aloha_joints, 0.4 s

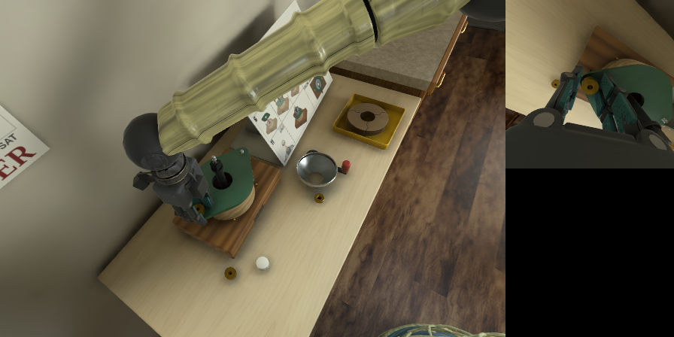R joints 124 6 48 77 -46 -68 30, 836 70 142, 0 -1 -100, 32 -95 1, 33. Torso joints 576. Camera 526 183 675, 41 -41 -82, -80 -58 -12
[2.157, 0.110, 0.837, 1.348, -0.799, -1.189, 0.527, 0.30, 0.576]

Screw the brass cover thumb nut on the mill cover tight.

[2.077, 0.173, 0.983, 1.351, -0.954, -1.267, -0.288, 0.30, 0.576]
